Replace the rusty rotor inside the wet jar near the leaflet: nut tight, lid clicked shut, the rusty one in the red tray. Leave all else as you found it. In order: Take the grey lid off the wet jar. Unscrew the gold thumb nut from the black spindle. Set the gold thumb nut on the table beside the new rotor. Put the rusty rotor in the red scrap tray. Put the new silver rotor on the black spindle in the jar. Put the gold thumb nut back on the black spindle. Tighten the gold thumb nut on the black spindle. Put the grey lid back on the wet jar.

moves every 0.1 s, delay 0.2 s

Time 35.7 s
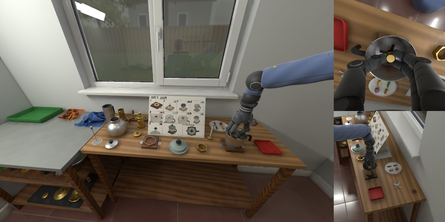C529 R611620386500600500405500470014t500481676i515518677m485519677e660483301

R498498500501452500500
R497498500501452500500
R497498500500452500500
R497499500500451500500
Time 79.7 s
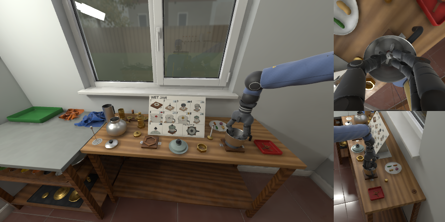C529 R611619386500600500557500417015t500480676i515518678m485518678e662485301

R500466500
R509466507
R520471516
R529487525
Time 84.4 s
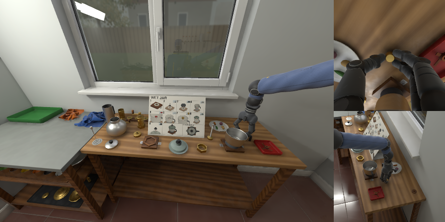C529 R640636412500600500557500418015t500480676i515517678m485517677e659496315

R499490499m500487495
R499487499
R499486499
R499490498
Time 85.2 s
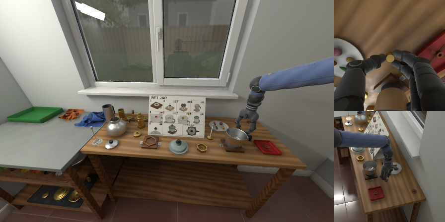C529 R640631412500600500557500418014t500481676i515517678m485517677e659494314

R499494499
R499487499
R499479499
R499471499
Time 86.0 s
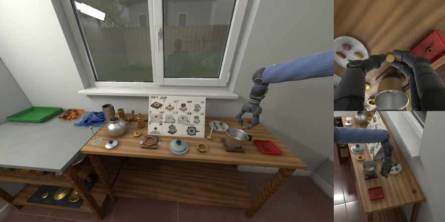C529 R640617411500600501559500419014t500481676i515517678m485517677e658488310

R471475475499463500500
R469485473499459500500
R469492472499459500500
R469495472499458501500e495487489
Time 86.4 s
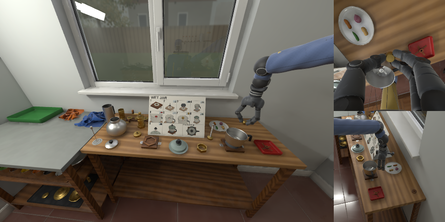C529 R630604403500600501588500453014t500481676i515517678m485517677e654477302

R468497472499458501500e496489490
R469500473500459501500
R473509476500464501500
R481521483499475500500
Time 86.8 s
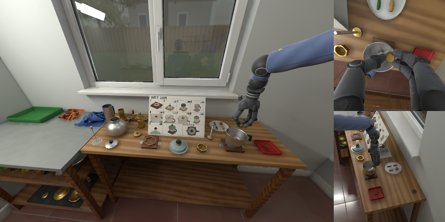C529 R615603390501600500598499522014t500481676i515517678m485517677e650468295

R489528491499486500500
R496526497
R499519498
R500511498
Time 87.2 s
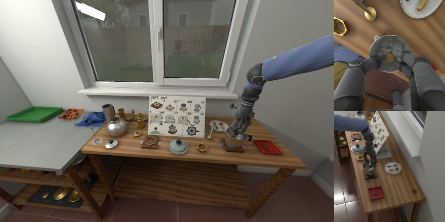C529 R610614385501600500589500546014t500481676i515517678m485517677e650469299

R499506498
R499505499
R499503500
hold
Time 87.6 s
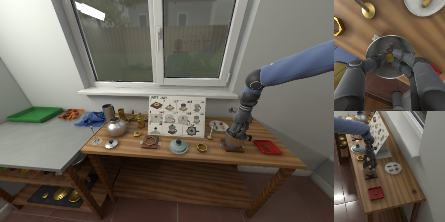C529 R610618385500600500589500545014t500481676i515517678m485517677e651472301

R499499499
hold
hold
R499499499500503500500t500516493m500488496
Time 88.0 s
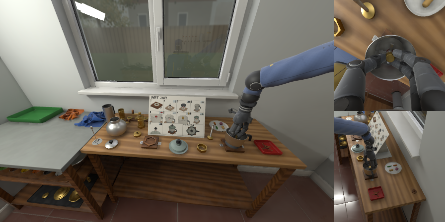C529 R610619385500600500589500545014t500481676i515517678m485517677e651472301

R499499499500506500500t500515494i500486495m500489496
R499499499500511500500i500487495
R499500499500518500500t500514495m500490497
R499500499500531500500
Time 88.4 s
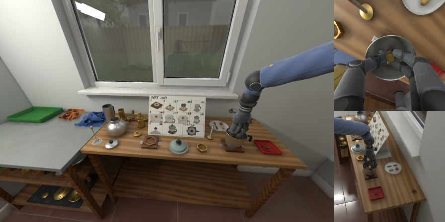C529 R610619386500600500592500539014t500480676i515517678m485517677e651472302

R499500500500542500500i500488496
R499500500500547500500t500514495
R500500500500548500500m500491497
R500500500500549500500
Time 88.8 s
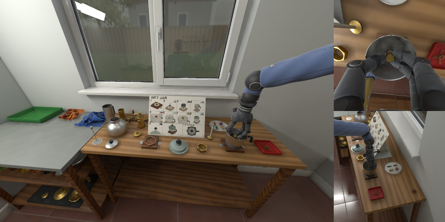C529 R610619386500600500598500481014t500480676i515517678m485517678e655477301

R500500499500549499500
R500500499500549499500e513518501
R500500499501549500500
R501500499501549500500
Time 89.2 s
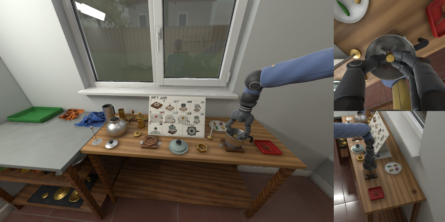C529 R610619386500600500561500421014t500480676i515518678m485517678e660483301

R500500499500548500500
R499500499500548499500
R500500498500548499500
R500500498500549500500
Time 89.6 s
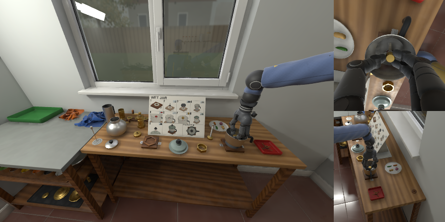C529 R610619386500600500493500400014t500480676i515518678m485517678e663488301

R500500498500548500500
R500500498500548500500
R500500498500548499500e509515501
R500500498500549499500
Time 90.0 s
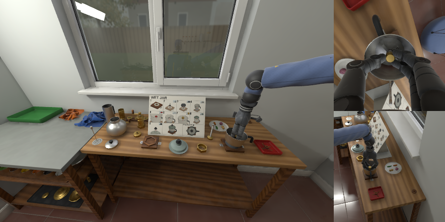C529 R611619386500600500428500430014t500480676i515518678m485517678e667492300

R499500498500549500500
R499500497500549500500
R499500497500548499500
R499500497500548499500
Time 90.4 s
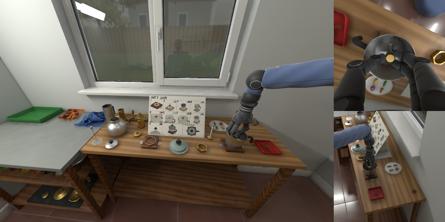C529 R611619386500600500400500495014t500480676i515517678m485517678e669497300

R499500498500548500500
R499500498500549500500e506514501
R498500498500549500500
R498500498500549499500
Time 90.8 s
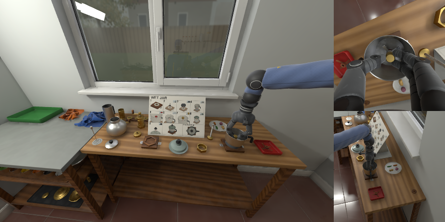C529 R611619385500600500422500563014t500480676i515517678m485517678e671501300

R498500498500548499500
R498500498500548500500
R498500498500543500500
R498500498500534500500e496494502
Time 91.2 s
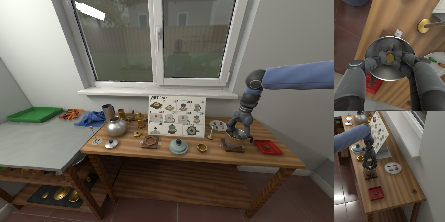C529 R610619385500600500483500599014t500480676i515517678m485517678e672503300

R498500499500521500500
R499500499500510500500
hold
hold
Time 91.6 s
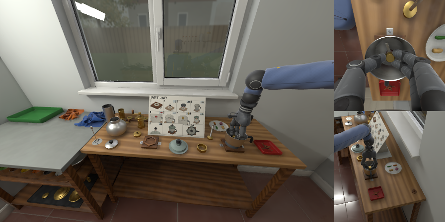C529 R610619385500600500518500598014t500480676i515517678m485517678e671501301

hold
R499498499
hold
hold
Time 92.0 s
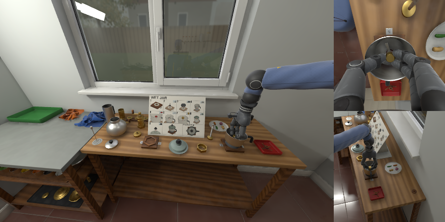C529 R610619385500600500519500598014t500480676i515517678m485517678e671501300

hold
R498499499500499500500t500509497i500492497m500494498
R498500499500497500500t500502499i500498499m500499499
R499499498500495500500t500499500i500501500m500501500
R499498498500493500500t500498500i500502500m500502500
R499496499500489500500t500497500i500503500m500504500e496491499
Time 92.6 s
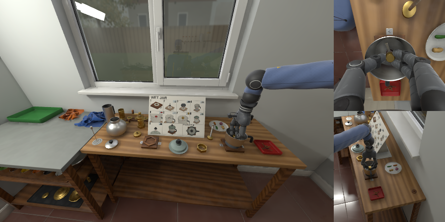C529 R610619385500600500516500599016t500479676i515518678m485517677e671501301

R500493499500482500500t500496500i500504500m500504500e492484499
R500493499500469500500m500503500e491482499
R500497499500458500500t500499500i500503500m500503500
R500499499500454500500
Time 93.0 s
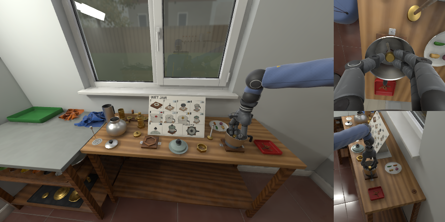C529 R610618385500600500493500600024t500475676i515522678m485521678e668495300

R501499499500453500500
R500498500500452500500
R500498500500452500500t500499500
R500498500500452500500
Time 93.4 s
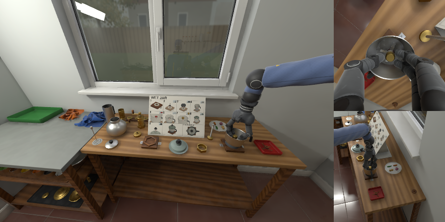C529 R611618385500600500430500572026t500475676i515524678m485524678e665490300

R499498500500453500500
R499498499500452500500
R499498500500454501500
R499498500500455501500e498498501
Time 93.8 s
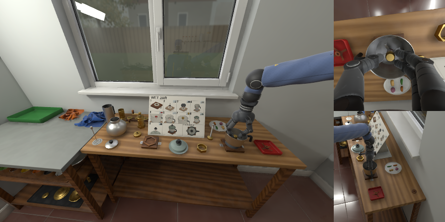C529 R611618386500600500400500507027t500474676i515524678m485524678e662485300

R499499500500455500500e501502501
R499499500501453500500
R499498499500453500500
R498497499500453500500
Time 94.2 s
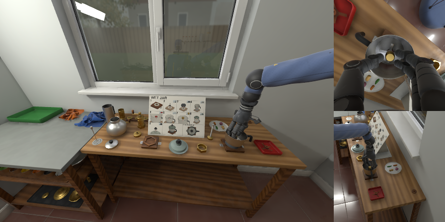C529 R611618386500600500419500442027t500474676i515524678m485524678e660483300

R498498499500452500500
R498499499500452500500
R498499499500452500500
R498498499500452501500
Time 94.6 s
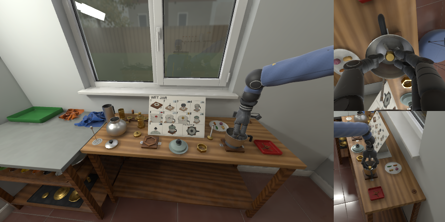C529 R610618386500600500469500405027t500474676i515524678m485524678e657479301

R499498499500452501500
R499498499501452500500
R498498498501451500500
R498498498500450500500
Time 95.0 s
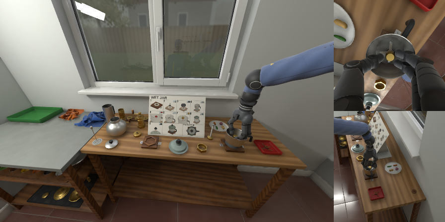C529 R610618386500600500548500412027t500474676i515524678m485524678e650472301

R499498498500450500500
R499498498500450500500
R499498498500449501500
R500498498500449501500
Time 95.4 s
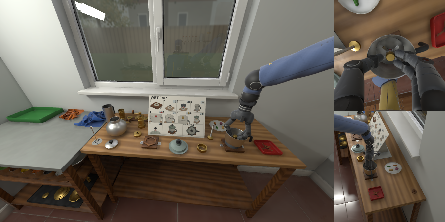C529 R610618386500600500595500468027t500474676i515524678m485524678e644466302

R500498498500453500500e496498502
R499498498500460500500e512511501
R499499498500472500500e515514500
R500499499500488500500
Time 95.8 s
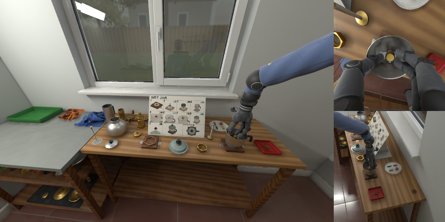C529 R610617385500600500592500539027t500474676i515524678m485524678e644465302

hold
hold
hold
R500501498500501500500t500505500i500495500m500496500
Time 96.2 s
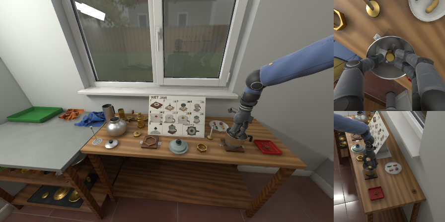C529 R610617385500600500584500554027t500474676i515524678m485524678e644466301

R500503498500502500500
R499502499500504500500t500505500i500495500
R498500499500507500500t500505500i500495500m500496500
R498499499500511500500t500499500i500500499m500496500
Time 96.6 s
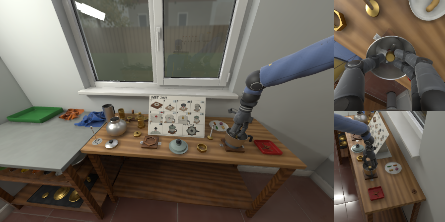C529 R610618385500600500585500553021t500477676i515521678m485521678e645466302

R499499499500516500500t500502499i500498499m500499500
R499499500500530499500t500508497i500494498m500495498
R499499500501543499500t500511496i500492498m500494497
R499499501501549500500t500511496i500492497m500492497
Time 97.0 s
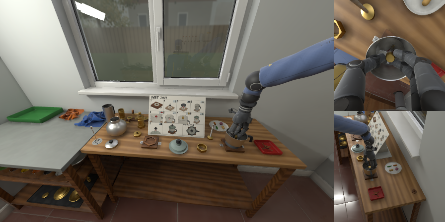C529 R610619385500600500594500533018t500479676i515519678m485520678e647469302

R500499501500550500500t500512495i500490496m500490496
R500499500500551500500t500513495i500489496
R500498500500550499500
R500498500500549499500i500490497
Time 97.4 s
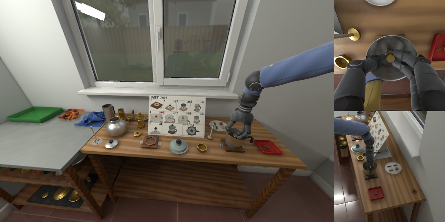C529 R610619386500600500592500461015t500481676i515518677m485519677e653475302

R500499500500550500500
R500498499501551500500
R501498499500550500500
R500499499500549499500
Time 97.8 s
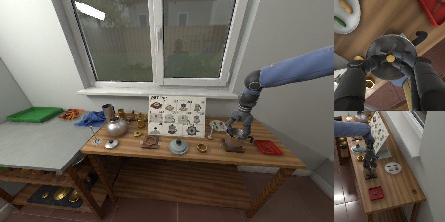C529 R610619386500600500550500413015t500481676i515518678m485519677e657479301

R500499499500548499500
R500498498500548500500
R500499498500548500500
R500499498500547500500
